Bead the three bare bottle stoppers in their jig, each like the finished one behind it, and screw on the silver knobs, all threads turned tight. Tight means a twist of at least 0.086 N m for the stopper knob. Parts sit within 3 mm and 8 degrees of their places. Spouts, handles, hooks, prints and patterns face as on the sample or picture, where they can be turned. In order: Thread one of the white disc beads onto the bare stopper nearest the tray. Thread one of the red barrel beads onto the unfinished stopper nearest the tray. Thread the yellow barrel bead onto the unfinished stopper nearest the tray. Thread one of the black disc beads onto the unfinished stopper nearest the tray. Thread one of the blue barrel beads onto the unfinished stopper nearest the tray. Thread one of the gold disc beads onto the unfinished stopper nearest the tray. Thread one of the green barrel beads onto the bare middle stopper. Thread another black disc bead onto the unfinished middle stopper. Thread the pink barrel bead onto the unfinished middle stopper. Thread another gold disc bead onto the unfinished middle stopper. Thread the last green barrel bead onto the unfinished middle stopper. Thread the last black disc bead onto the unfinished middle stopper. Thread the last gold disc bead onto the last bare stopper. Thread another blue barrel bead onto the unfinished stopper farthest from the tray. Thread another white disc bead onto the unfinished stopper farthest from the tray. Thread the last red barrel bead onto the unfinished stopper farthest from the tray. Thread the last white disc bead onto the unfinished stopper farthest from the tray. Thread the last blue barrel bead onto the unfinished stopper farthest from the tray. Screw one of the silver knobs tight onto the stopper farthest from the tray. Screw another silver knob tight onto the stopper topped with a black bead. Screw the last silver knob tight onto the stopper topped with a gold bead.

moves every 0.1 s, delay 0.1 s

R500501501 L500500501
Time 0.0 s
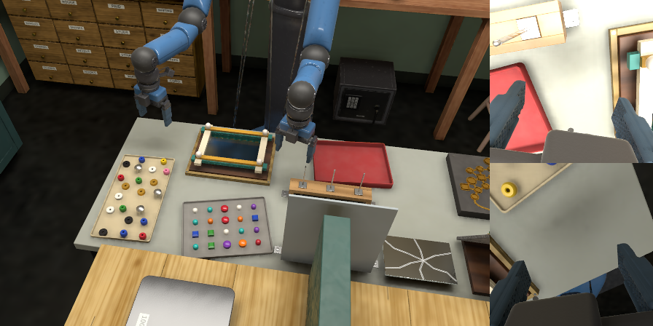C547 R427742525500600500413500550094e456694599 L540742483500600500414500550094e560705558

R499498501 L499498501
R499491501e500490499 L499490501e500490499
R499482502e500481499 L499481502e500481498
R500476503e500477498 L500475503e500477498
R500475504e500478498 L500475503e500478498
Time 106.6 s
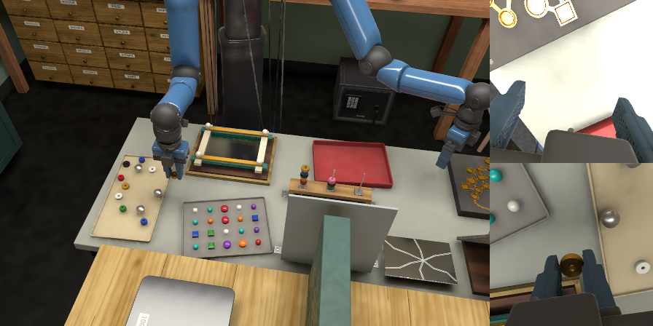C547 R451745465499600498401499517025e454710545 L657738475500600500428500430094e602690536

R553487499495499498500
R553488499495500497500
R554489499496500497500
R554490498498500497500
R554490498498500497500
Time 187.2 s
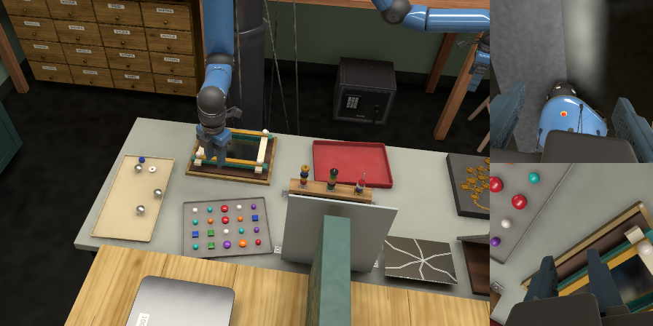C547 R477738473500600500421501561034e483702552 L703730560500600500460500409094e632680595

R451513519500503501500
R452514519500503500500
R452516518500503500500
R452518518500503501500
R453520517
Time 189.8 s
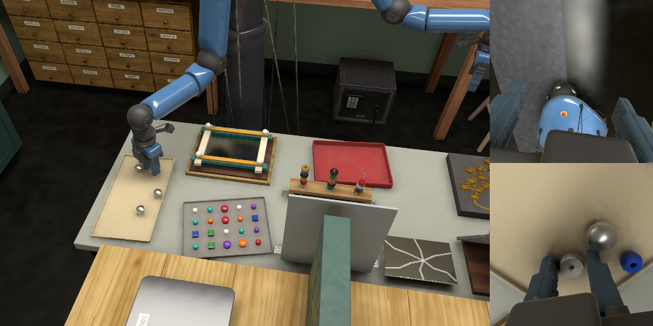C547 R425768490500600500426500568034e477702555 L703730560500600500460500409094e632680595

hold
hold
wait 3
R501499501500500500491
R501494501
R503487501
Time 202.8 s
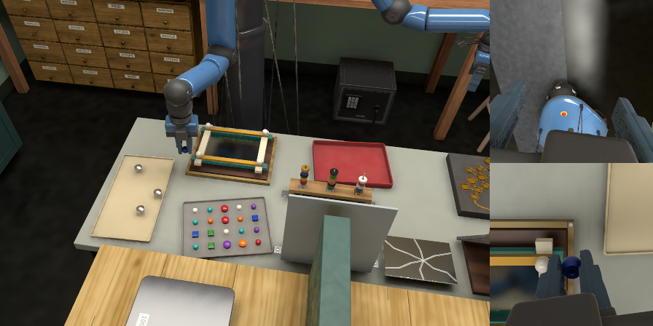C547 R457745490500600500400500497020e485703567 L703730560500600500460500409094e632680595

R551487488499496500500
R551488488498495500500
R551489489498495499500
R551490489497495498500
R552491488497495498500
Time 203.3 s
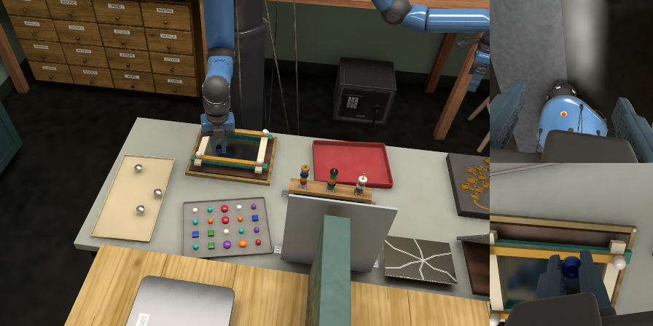C547 R484738483499600498401499489020e484703563 L703730560500600500460500409094e632680595

R552492488497495498500
R552492487498495498500
R552493487498496498500
R553494488499496499500
R553495488500495499500
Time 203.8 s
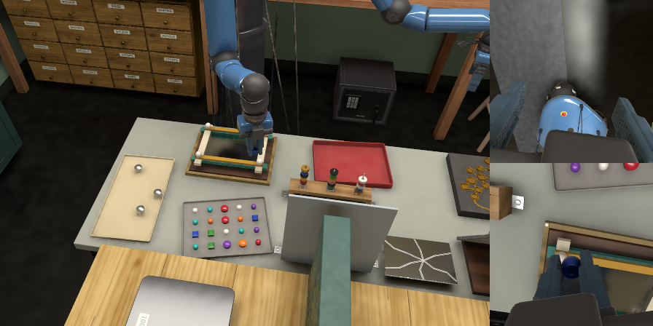C547 R512733476502600494402501480020e487702553 L703730560500600500460500409094e632680595

R553495488501495499500
R552496488502495500500
R552497488503495501500
R552497488503496502500
R552498488503496502500
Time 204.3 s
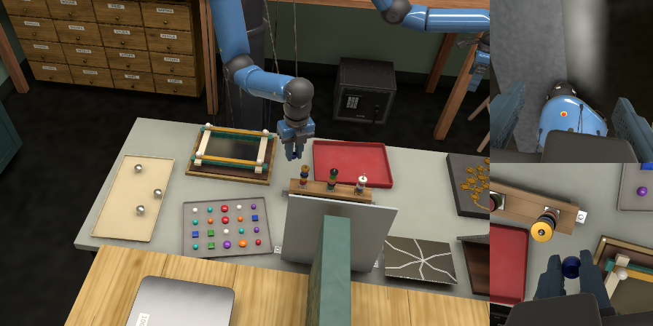C547 R540731469502600497404501471020e500697537 L703730560500600500460500409094e632680595

R551499488501495501500
R551500489500495500500
R551501489500495499500
R551501489500495499500
R547502489499496499500
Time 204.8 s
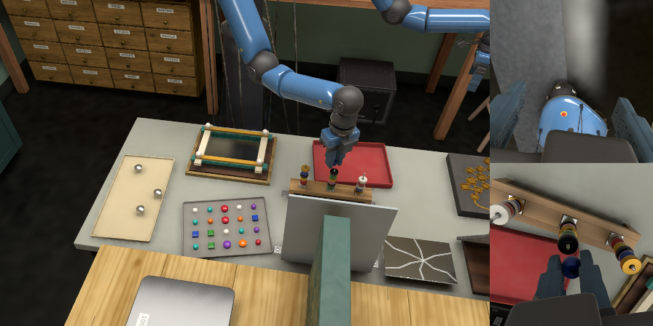C547 R568730461499600501407500462020e519686523 L703730560500600500460500409094e632680595

R541503491499497499500
R530502494499498499500
R518501496
R508501499500499500500
hold
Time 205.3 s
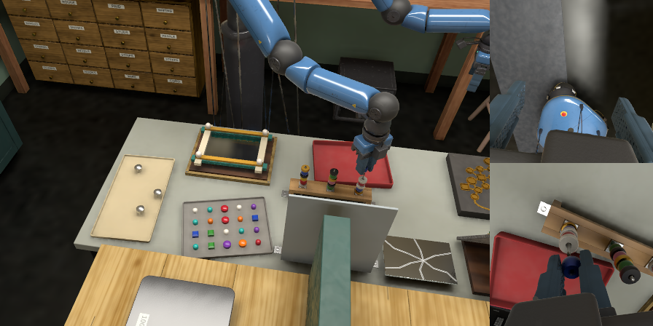C547 R588731456500600500409500458020e532672516 L703730560500600500460500409094e632680595

hold
hold
R499502501
R500505501
R500506502
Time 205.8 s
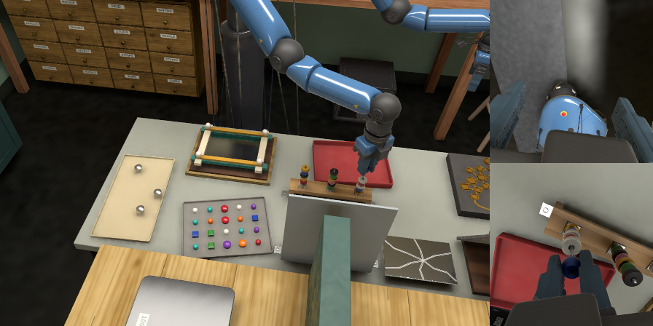C547 R588732456500600500410500457020e533671515 L703730560500600500460500409094e632680595

R500506502
R499510502
R500513502
R500512502
R500508502499500500514
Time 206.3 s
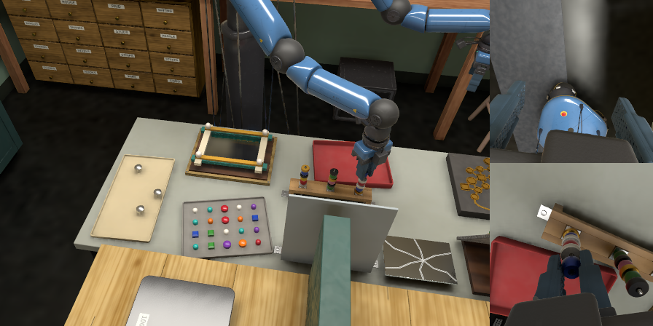C547 R588737456500600500410500457020e533671515 L703730560500600500460500409094e632680595

R500504502
hold
R500500502
hold
hold
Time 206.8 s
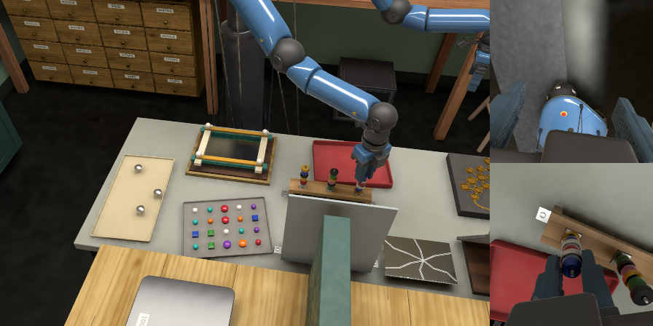C547 R588739456500600500410500457031e533671515 L703730560500600500460500409094e632680595

hold
hold
R497496507
R492492512500499500500
R483488519500497500500
R473484524500494500500
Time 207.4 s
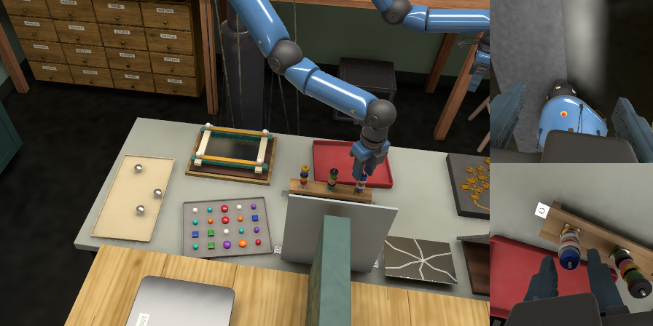C547 R587737458500600500410500457034e531674517 L703730560500600500460500409094e632680595

R461484524500492500500
R453487520501491500500
R449491514501490501500
R447494509500490501500
R446497505498490499500
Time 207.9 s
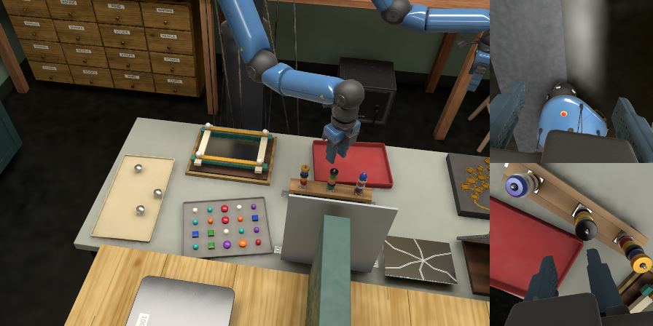C547 R565729468501600500417500444034e515690529 L703730560500600500460500409094e632680595

R446500502496491498500
R446501500495491499500
R446502499496491500500
R446504498498490501500
R447505496499490501500
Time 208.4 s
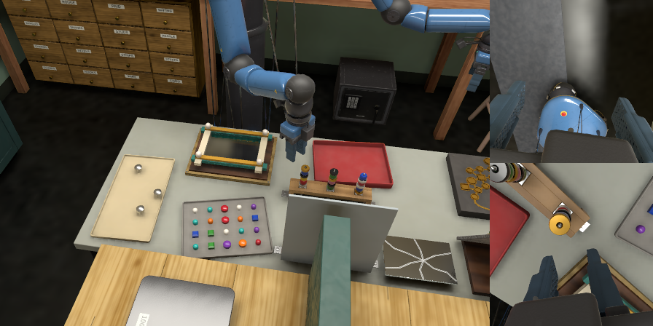C547 R536729469504600494428498430034e497699540 L703730560500600500460500409094e632680595

R447506494499491502500
R448507493500491503500
R448507493501491503500
R448508493502491503500
R448509492503491502500
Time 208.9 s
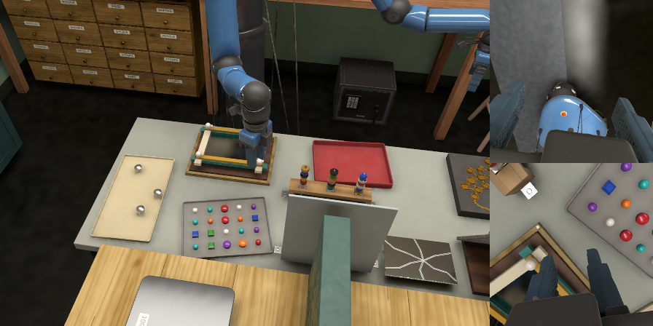C547 R507732465502600494442497418034e488701544 L703730560500600500460500409094e632680595

R448509491503491502500
R448510491503491502500
R449511490502490501500
R449512489501490501500
R449512490500491501500
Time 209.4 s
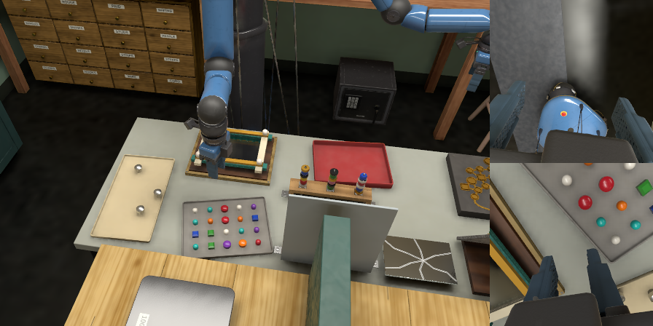C547 R478737460501600500458500409034e483700540 L703730560500600500460500409094e632680595

R449513490499491501500
R449514489499491501500
R450515489500491501500
R451516489500491500500
R451518489499490500500
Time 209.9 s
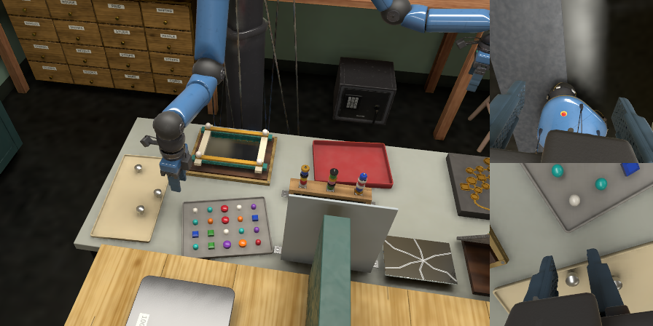C547 R450745453500600500475500403034e474697532 L703730560500600500460500409094e632680595

R453520489499491501500
R457521491499492501500
R463521493500492501500
R475517496500495501500
R487511499499498501500
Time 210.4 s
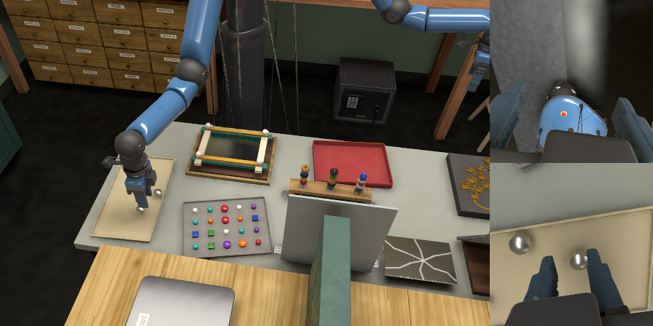C547 R425756448501600501491501400034e463690522 L703730560500600500460500409094e632680595

R496505501
R500501502
R501499502500500500500
R501499502
hold
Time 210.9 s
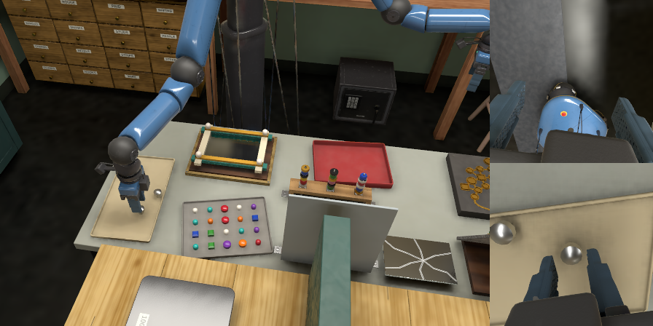C547 R422759447500600500493500400034e460688520 L703730560500600500460500409094e632680595

R501501502
R501504503
R502508503
R502511503
R501513502
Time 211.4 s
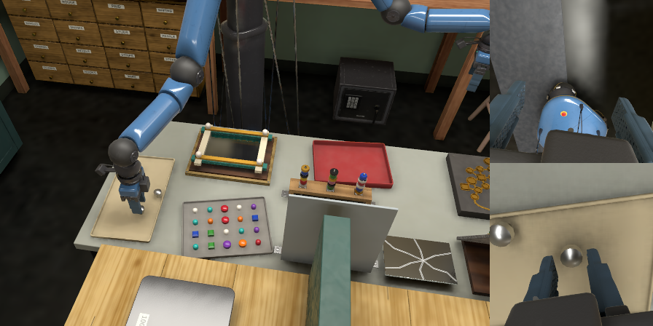C547 R422761447500600500493500400034e460688520 L703730560500600500460500409094e632680595

R501511502
R501507503
R501503503
hold
hold
